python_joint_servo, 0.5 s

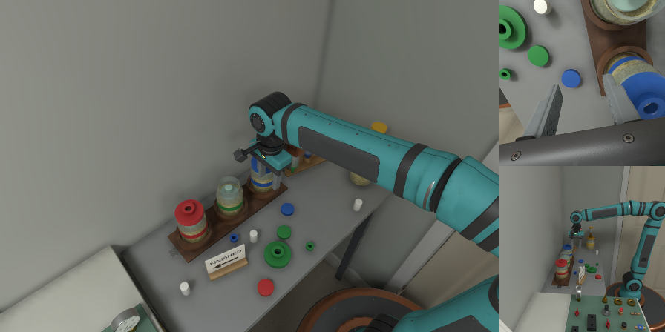R joints 7 -11 113 0 78 91, 533 -55 942, 0 0 -100, 99 -14 0, 48. Camera 194 389 1595, 46 -50 -73, -75 -67 -2
arm.servo_j([0.115, -0.199, 1.971, -0.001, 1.369, 1.595])
arm.gripper.move(0.048)

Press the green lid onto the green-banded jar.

arm.servo_j([-0.050, -0.342, 2.196, 0.002, 1.282, 1.723])
arm.gripper.move(0.054)
